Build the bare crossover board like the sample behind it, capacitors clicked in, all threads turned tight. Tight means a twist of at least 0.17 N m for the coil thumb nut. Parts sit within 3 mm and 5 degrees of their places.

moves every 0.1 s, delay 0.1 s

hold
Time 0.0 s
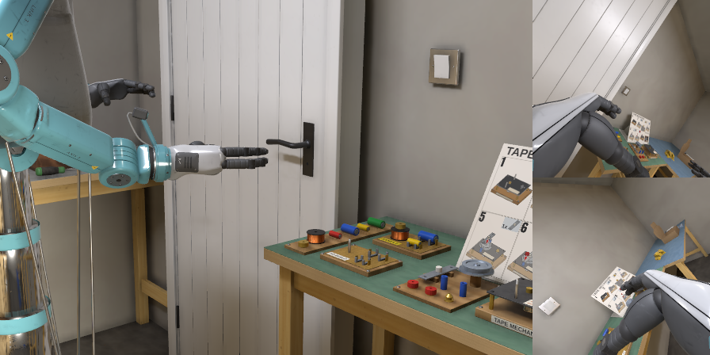C513 R490560559559506581581501441096t515488623i524605624m506606625e400521493 L420545663559514421420519444096t515512623i521394624m504394625e305524676

hold
Ri501500500
Ri502500500m501500500
Rm502500500
Rm502500500
hold
Ri501500500
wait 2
R500500502
R500499510499497500500
R501498523498493499500
R501497538496488498500e511510507
R499495552494483497500e514514511
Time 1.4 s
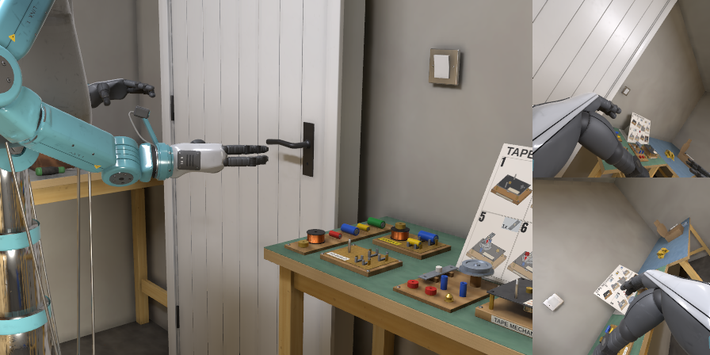C513 R490559566553508584585499447096t515488623i524605624m506606625e403524494 L420545663559514421420519444096t515512623i521394624m504394625e305524676

R496491564492478495500e519516513
R491487573489474491500e524518516
R486483579487471487500
R480480581484468483500
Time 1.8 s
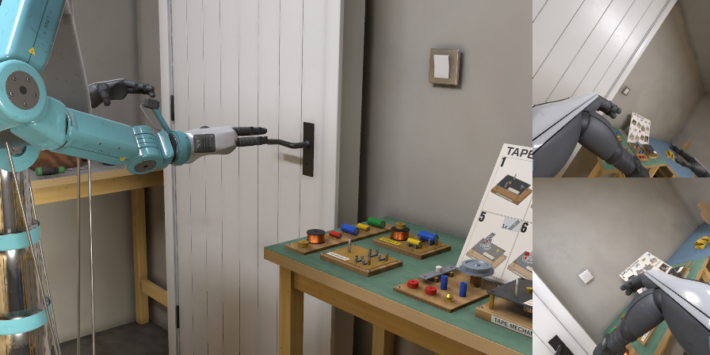C513 R486556594524516596596485478096t515488623i524605624m506606625e412531502 L420545663559514421420519444096t515512623i521394624m504394625e305524676

R474478579482467479500
R469477572480466474500
R467478563479466469500e543510528
R469482552478467464500e546506530
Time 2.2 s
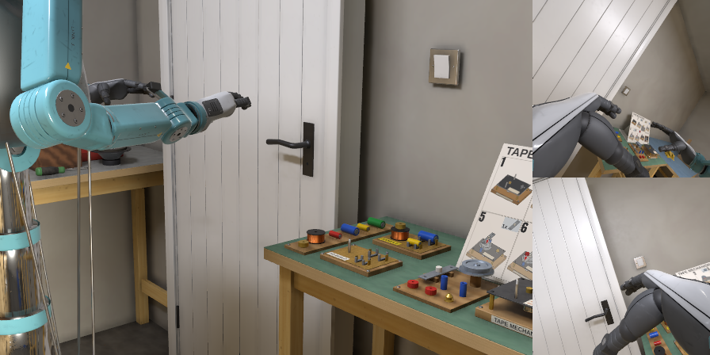C513 R473547626487540591584455531096t515488623i524605624m506606625e427538514 L420545663559514421420519444096t515512623i521394624m504394625e305524676

R474485541478469461500e546502531
R481488530477471459500e546498531
R489490520477474458500e544493530
R498491511478477459500e541490528
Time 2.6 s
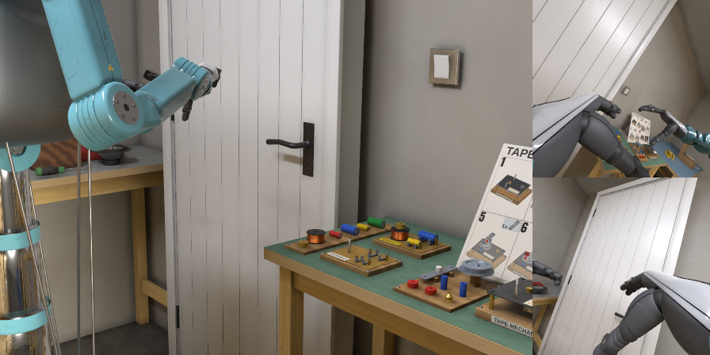C513 R463543642487575564528440575096t515488623i524605624m506606625e446538527 L420545663559514421420519444096t515512623i521394624m504394625e305524676

R506491504480480460500e538487526
R513490499481484463500e534486523
R517488496482487467500e530485521
R519487494484490471500e525485519
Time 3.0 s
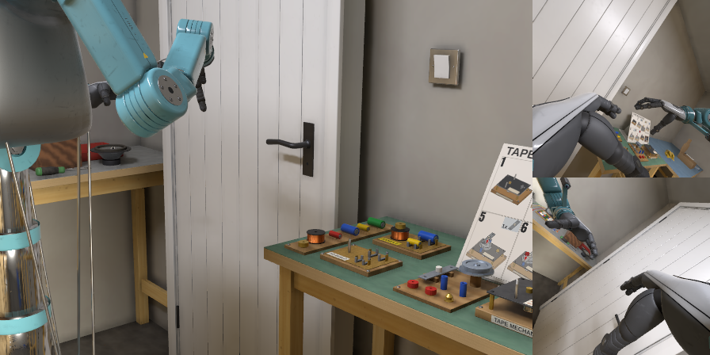C513 R469539642525589538472469591096t515488623i524605624m506606625e460532537 L420545663559514421420519444096t515512623i521394624m504394625e305524676

R518487492486492475500e520486515
R516489492488495480500e516488511
R513490494491497486500e512490509
R509493496494498491500e508494506
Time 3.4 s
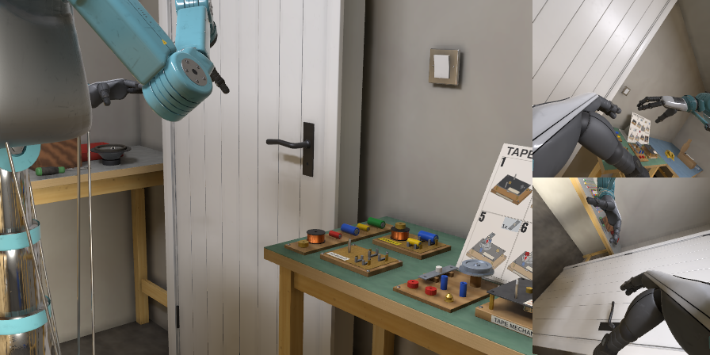C513 R476534638548584527459494591096t515488623i524605624m506606625e467527542 L420545663559514421420519444096t515512623i521394624m504394625e305524676

hold
hold
R500499500500500500500
hold
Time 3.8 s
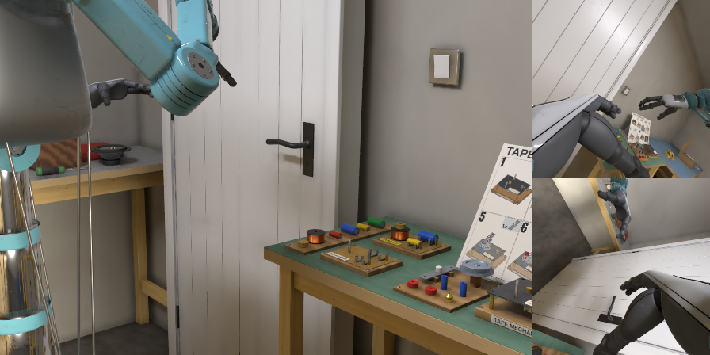C513 R478533637552582524458500591096t515488623i524605624m506606625e468526543 L420545663559514421420519444096t515512623i521394624m504394625e305524676

hold
B501500500
B507497497
B519492493
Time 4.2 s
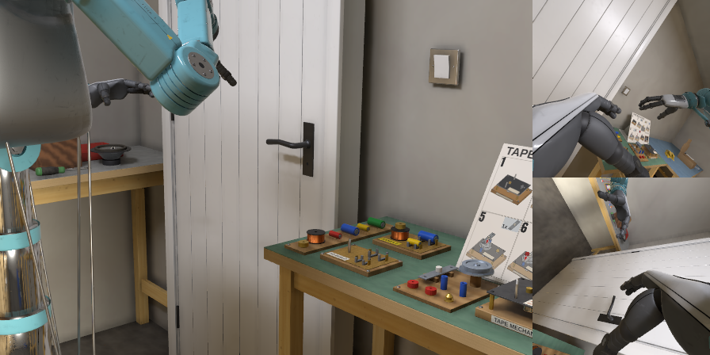C513 R480532637552582524458500591096t515488623i524605624m506606625e469526543 L421545664559514420419520444096t515512623i521394624m504394625e307524677

B532487489
B543483485
B550479482
B553478481
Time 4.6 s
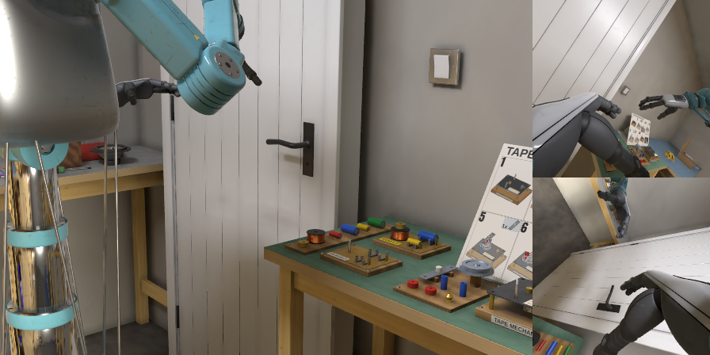C513 R503533641553582521463500593096t515488623i524605624m506606625e485526546 L446545670555514418417519448096t515512623i521394624m504394625e328524687

B553478482
B548480483
B540483486
B530488489
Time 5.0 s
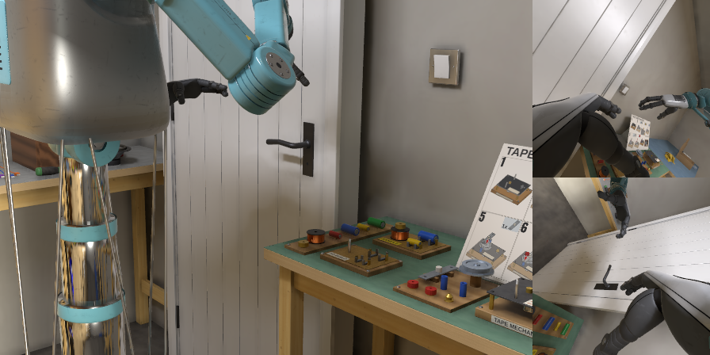C513 R525533642554582519467500594096t515488623i524605624m506606625e505526549 L469545674551514415414519452096t515512623i521394624m504394625e356524698

B517493494
hold
hold
R497499499
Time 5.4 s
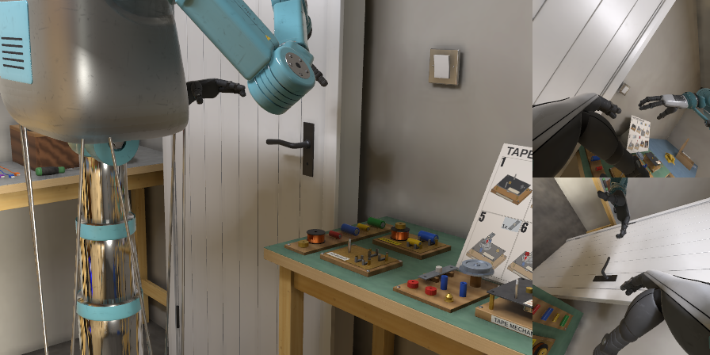C513 R529532642554582518468500595096t515488623i524605624m506606625e509526549 L474545674550514415414519453096t515512623i521394624m504394625e361524700

hold
hold
hold
hold
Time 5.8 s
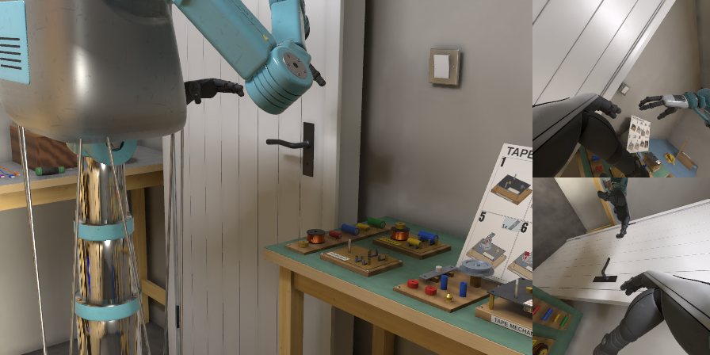C513 R529533642554582518468500595096t515488623i524605624m506606625e509526549 L474545674550514415414519453096t515512623i521394624m504394625e361524700

hold
R500502500 L500502500
R501506500e503502498 L501506500e501503503
R500510500e506506497 L500510500e501506506
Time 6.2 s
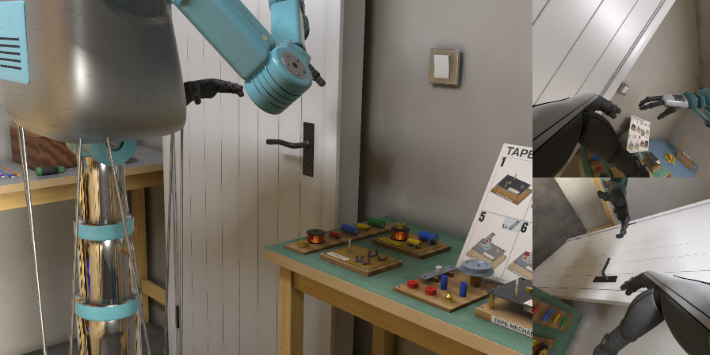C513 R529534642554582518468500595096t515488623i524605624m506606625e509526549 L474546674550514415414519453096t515512623i521394624m504394625e361525700

R500514500e506511498 L500514501e501511506
R500518501e505515498 L500518500e501515505
R500523500e504518497 L500523500e501518504
R500526500e503519496 L500526500e502520503
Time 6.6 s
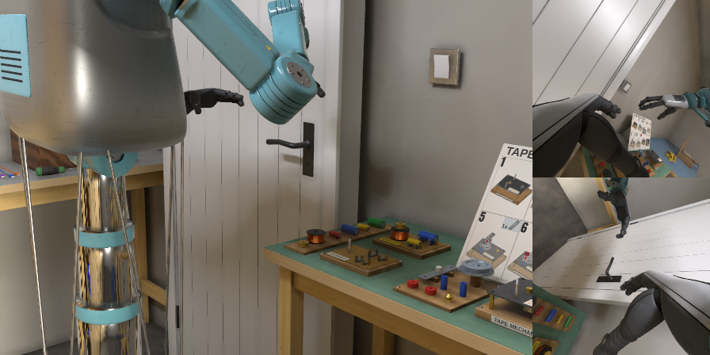C513 R529543642554582518468500595096t515488623i524605624m506606625e511532548 L474556674550514415414519453096t515512623i521394624m504394625e362531702

R500527500e502520496 L500527500e502521502
R500524500e503520498 L500523500e501520502
R500521500e503520499 L500521500e500519503
R500520500e503519500 L500521500e501519503
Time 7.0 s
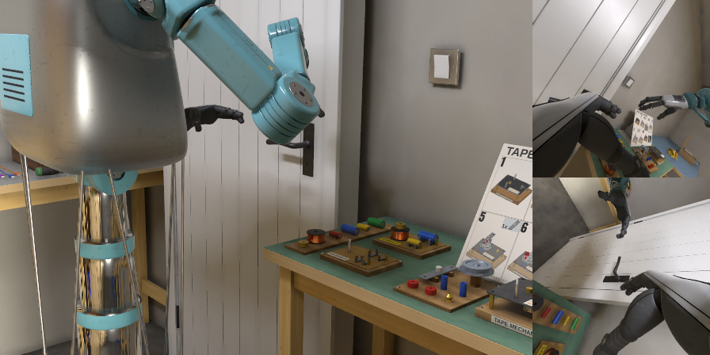C513 R529553642554582518468500595096t515488623i524605624m506606625e512541547 L473566674550514415414519453096t515512623i521394624m504394625e362539703

R500521500e503519499 L500522500e501519503
R501521500e503519500 L500520500e501519503
R500521500e503520500 L500521500e500519503
R500521500e503520500 L500521500e500520503
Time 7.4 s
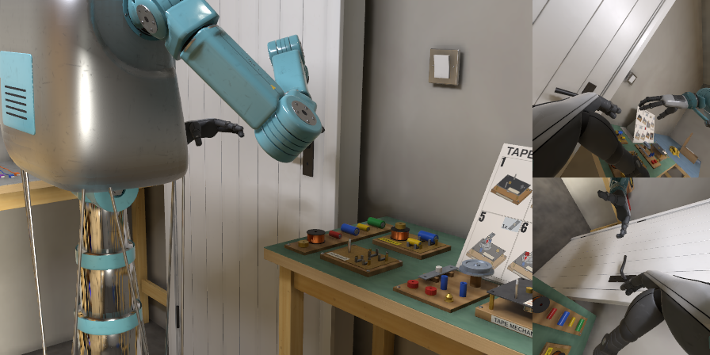C513 R529561642554582518468500595096t515488623i524605624m506606625e513549546 L474574674550514415414519453096t515512623i521394624m504394625e363548704

R500522500e503520500 L500522500e501520503
R500521500e503520500 L500520500e500520503
R500521500e503520500 L500521500e500520503
R500521500e504520500 L500521500e501520503
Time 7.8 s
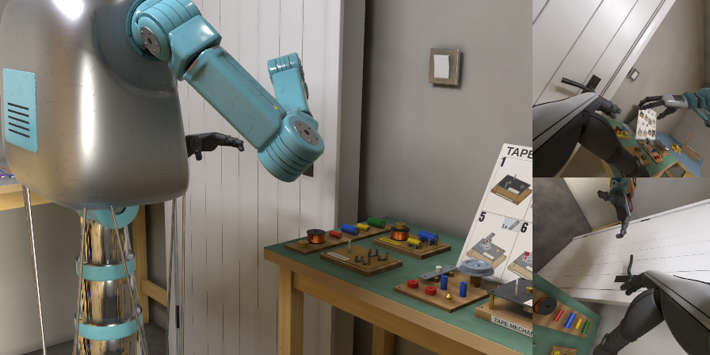C513 R529570642554582518468500595096t515488623i524605624m506606625e515558546 L473583674550514415414519453096t515512623i521394624m504394625e363556705

R500522500e504520500 L500521500e501520503
R500522500e503521500 L500522500e501520503
R500521500e503521500 L500522500e501520503
R500521500e504520500 L500521500e501520503
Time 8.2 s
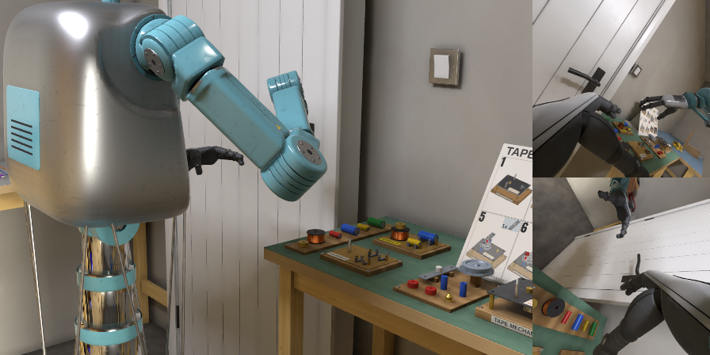C513 R529581642554582518468500595096t515488623i524605624m506606625e516567546 L474593674550514415414519453096t515512623i521394624m504394625e363565707

R500521500e504520500 L500521500e501520503
R501521500e504520500 L500522500e501520503
R500521500e504520500 L500521500e501520503
R500521500e504520500 L500521500e501520503
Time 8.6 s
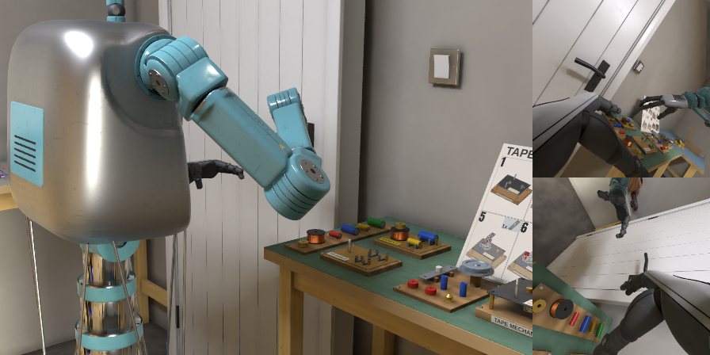C513 R529590642554582518468500595096t515488623i524605624m506606625e518575546 L473602674550514415414519453096t515512623i521394624m504394625e364573708

R500521500e504520501 L500520500e501519504
R500520500e505520501 L500520500e501519504
R500518500e506519501 L500518501e501518505
R500515500e507518502 L500515500e500516506
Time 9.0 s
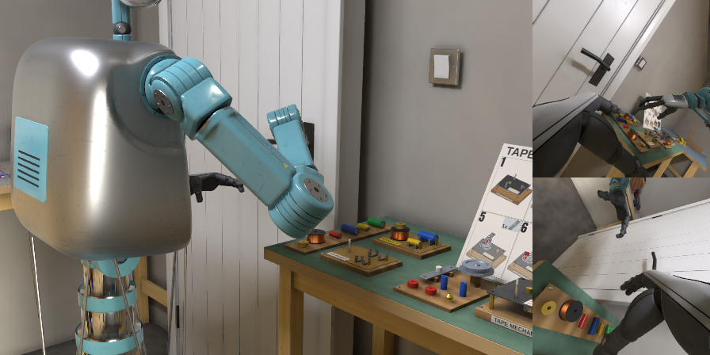C513 R529598642554582518468500595096t515488623i524605624m506606625e520584546 L473610674550514415414519453096t515512623i521394624m504394625e364581710

R499511500e506513502 L500510500e500512505
R499505500e504505500 L500505500e501506503
Le501500502
hold
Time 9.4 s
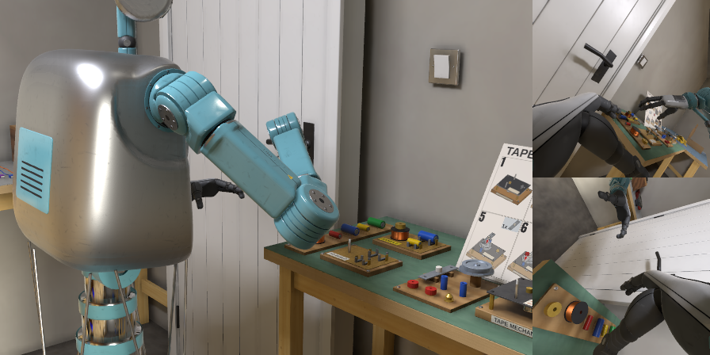C513 R529600642554582518468500595096t515488623i524605624m506606625e522587546 L473612674550514415414519453096t515512623i521394624m504394625e364584711

hold
hold
hold
R502509500t500502501i500495501m500498500
R503518500t500507501i500489501m500492500
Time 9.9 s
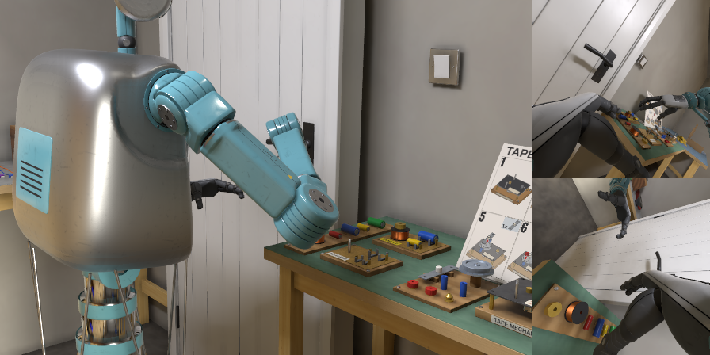C513 R529601642554582518468500595096t515488623i524604625m506606625e521587546 L473612674550514415414519453096t515512623i521394624m504394625e364584711

R504525500t500512501i500486501m500488500
R504528500t500513501i500488500m500488500
R503526500i500489500m500488500
R503519500i500491500m500488500
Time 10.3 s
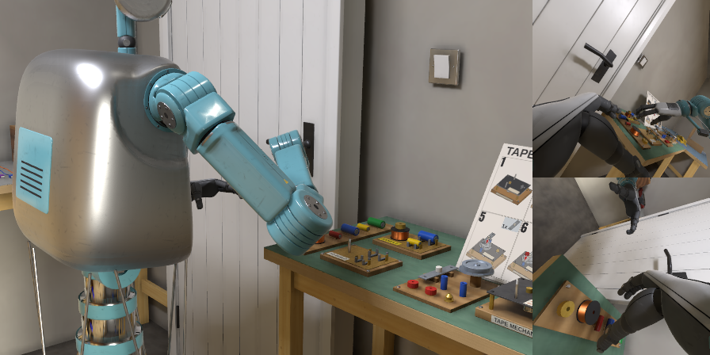C513 R531613642554582518468500595069t515504626i524585626m506589625e518589543 L473612674550514415414519453096t515512623i521394624m504394625e364584711

R502510500t500503498i500496500m500490500
Rt500508499i500497500m500495500
Rt500503500i500497500
Rt501519499i499488499m500489498
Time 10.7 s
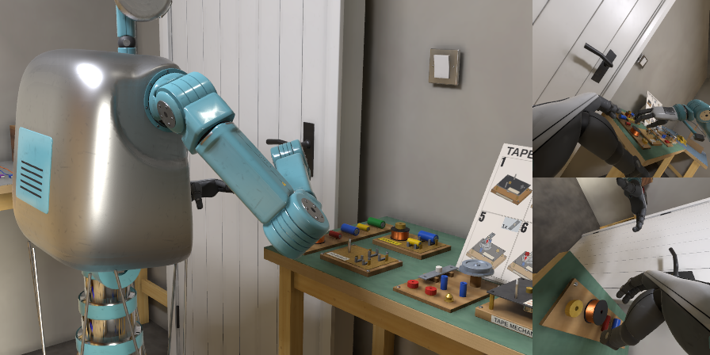C513 R531614642554582518468500595058t515509624i524581626m506582625e517590542 L473612674550514415414519453096t515512623i521394624m504394625e364584711

Rt500503500i500499500m500499500
R500505501500499500500t500513498i500496499m500495499
R502513502t499495500i500506500m500505501
R503520502i500504500
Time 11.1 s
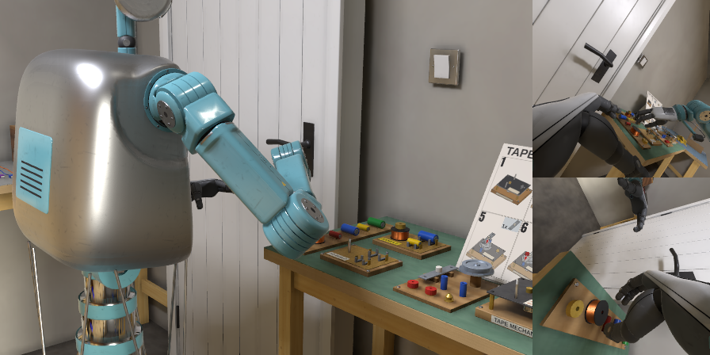C513 R531617643554582519467500595043t515519624i524577625m506577625e516590542 L473612674550514415414519453096t515512623i521394624m504394625e364584711

R503522502
R503519501
R503514501
R502509501
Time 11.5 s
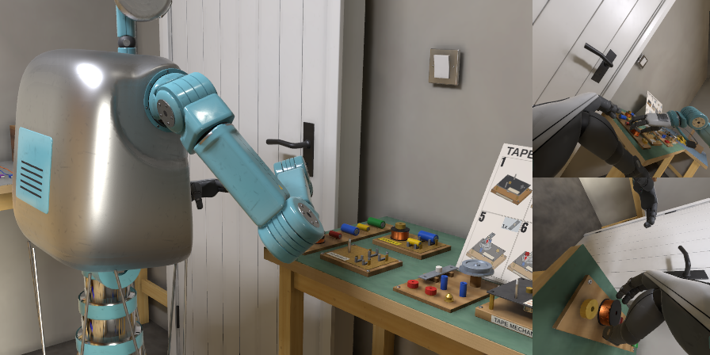C513 R533625643554582519467500594053t515513624i524580625m506581625e514592541 L473612674550514415414519453096t515512623i521394624m504394625e364584711

R501504500
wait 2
R500500500
Rt500504500i500497500m500497500
Rt500506500i500495500m500495500
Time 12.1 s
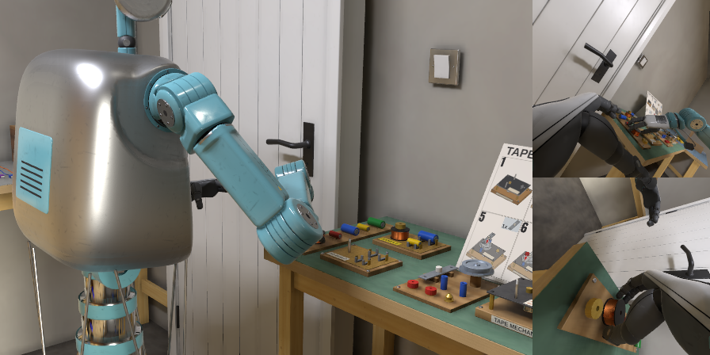C513 R533626643554582519467500594052t515513624i524580625m506580625e514592541 L473612674550514415414519453096t515512623i521394624m504394625e364584711

Rm500495500
Rt500505500i500495500m500495500
Rt500504500i500495500m500495500
Rt500499500i500495500m500495500
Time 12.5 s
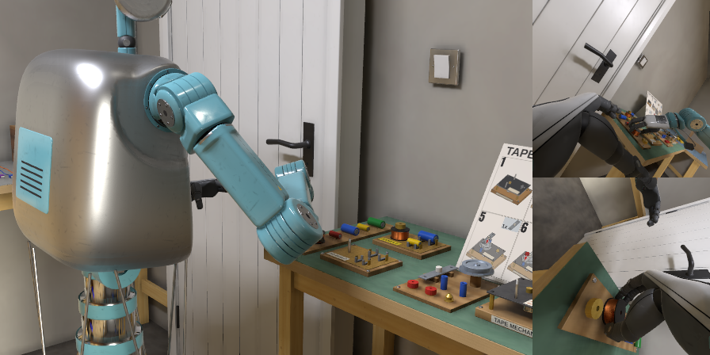C513 R533626643554582519467500594041t515518625i524574625m506574626e514592541 L473612674550514415414519453096t515512623i521394624m504394625e364584711

Rt501503500i500499500m500499500
Rt501511498i500497499m500497498
Rt502519497i499494499m500494498
Rt501519496i499492499m500492498
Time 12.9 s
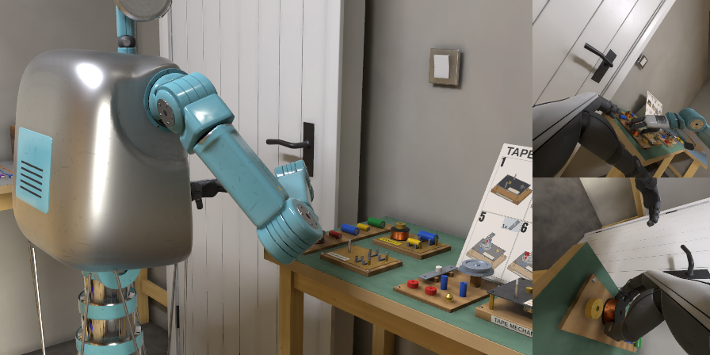C513 R533626643554582519467500594038t515520624i524573625m506573625e514592541 L473612674550514415414519453096t515512623i521394624m504394625e364584711

R500498500t501519496i499490498m500490497
R500490500
R501479499
R506473491500501500500
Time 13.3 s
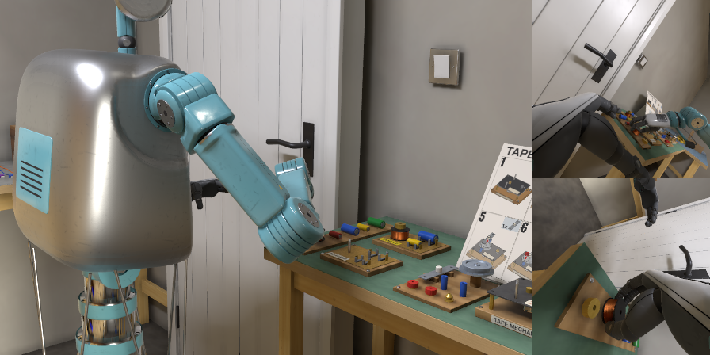C513 R533621643554582519467500594038t515520624i524573625m506573625e516591541 L474612674550514415414519453096t515512623i521394624m504394625e364584711

R513472481500503500500
R521481470500505501500
R526492463500506502500
R528498461499507502500
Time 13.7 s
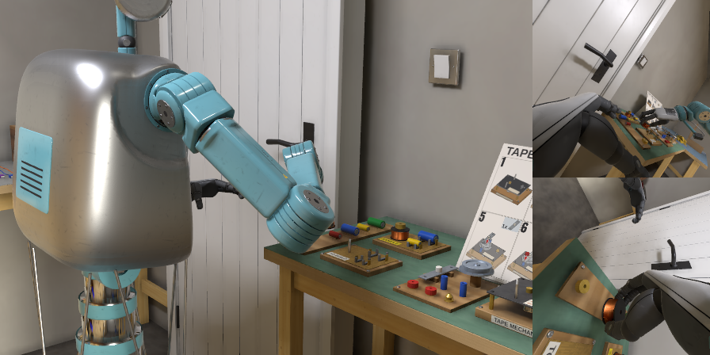C513 R541614631554583515473500596038t515520624i524573625m506573625e519582531 L473612674550514415414519453096t515512623i521394624m504394625e364584711

R526498464499506501500
R520500472500504501500
R513501481500503501500
R507501490
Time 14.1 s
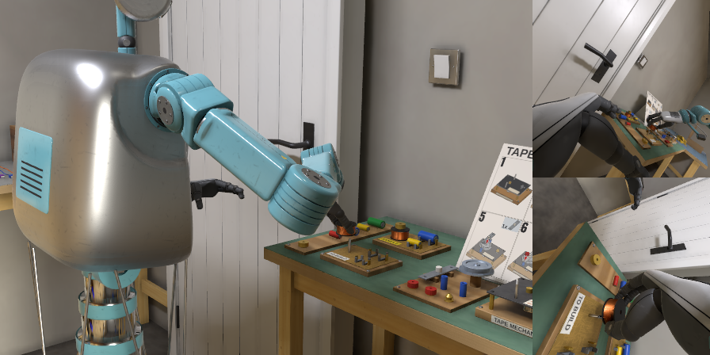C513 R550614619553584511480500598038t515520624i524573625m506573625e519571520 L473612674550514415414519453096t515512623i521394624m504394625e364584711

hold
hold
hold
R500505501499500499500
R500510502
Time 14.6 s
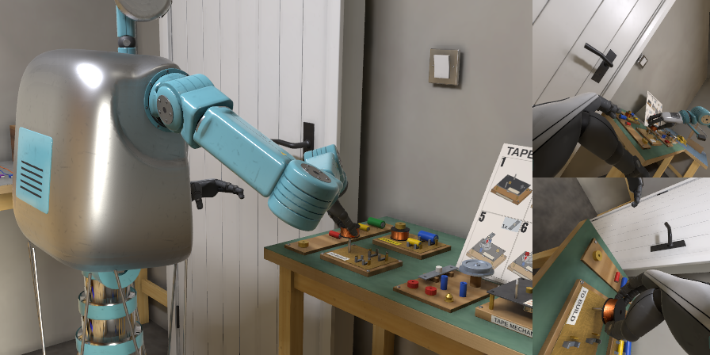C513 R550614618553584511480500598038t515520624i524573625m506573625e518571520 L473612674550514415414519453096t515512623i521394624m504394625e364584711

R500512501
R499512500
R500513500
R500515500
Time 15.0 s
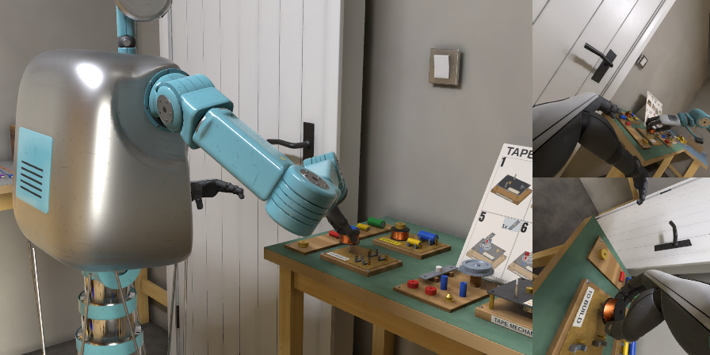C513 R550619619554584510480501598038t515520624i524573625m506573625e517574521 L473612674550514415414519453096t515512623i521394624m504394625e364584711

R500513500
R499509500
hold
hold
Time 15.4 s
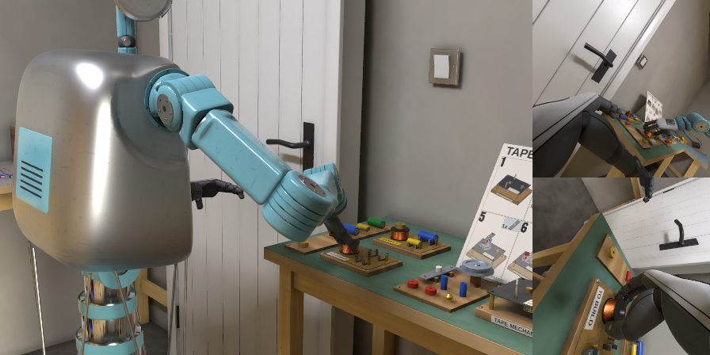C513 R550624619554584510480501598038t515520624i524573625m506573625e516576521 L473612674550514415414519453096t515512623i521394624m504394625e364584711

R500500500
hold
hold
R500500500500501500500t500510498i499495499m500496499
Rt500501500i500500501m500499500
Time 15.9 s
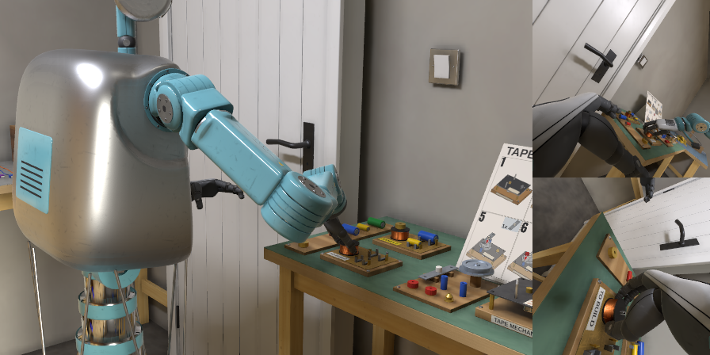C513 R550624619554584510481501598038t515520624i524573625m506573625e516576521 L473612674550514415414519453096t515512623i521394624m504394625e364584711

Rt500499500i500501500m500501500
R500498500t500499500i500502500m500502500
R499488500500499500500t500499500m500502500
R497477500500498500500t500498500i500503500m500503500
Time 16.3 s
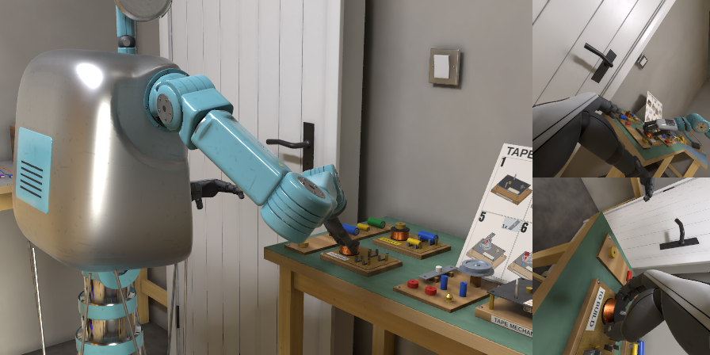C513 R550623619554584510481501598042t515518625i524575626m506575625e516575521 L473612674550514415414519453096t515512623i521394624m504394625e364584711

R493471502497492502500t500493500i500506500m500507500
R489472505493483504500t500494500i500506500
R484483509489472507500e519490516
R481495512486463510500t500499500e519504530
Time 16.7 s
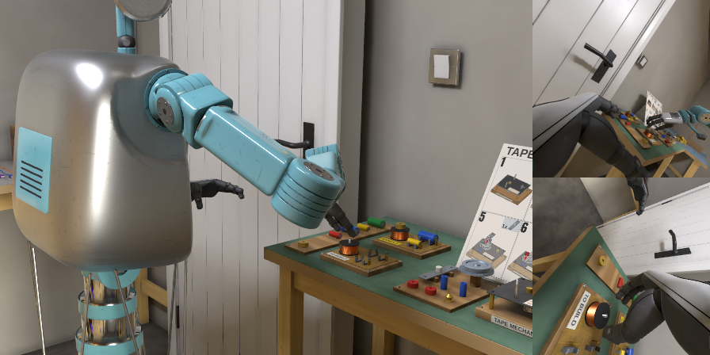C513 R547612620549586513464506593054t515512625i524581626m506581625e523568523 L473612674550514415414519453096t515512623i521394624m504394625e364584711

R479501514485458512500e520513543
R478503516485456512500
R477504517485456512500
R478504517485457512500 L500500500
